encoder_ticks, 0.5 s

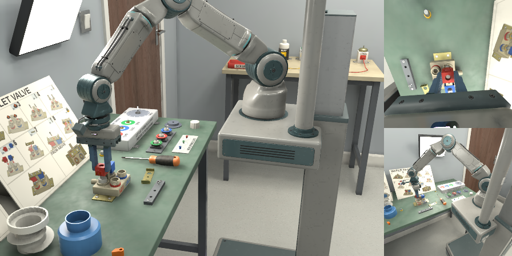R joints -29 50 27 89 -28 48 -27, 456 418 83, 0 0 -100, 100 5 0, 27. Torso joints 547. Base. Camera -77 1350 603, 26 -90 -36, -96 -28 0
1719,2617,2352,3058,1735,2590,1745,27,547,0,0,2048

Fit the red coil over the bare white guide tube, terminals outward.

1715,2631,2345,3059,1729,2575,1749,0,547,0,0,2048
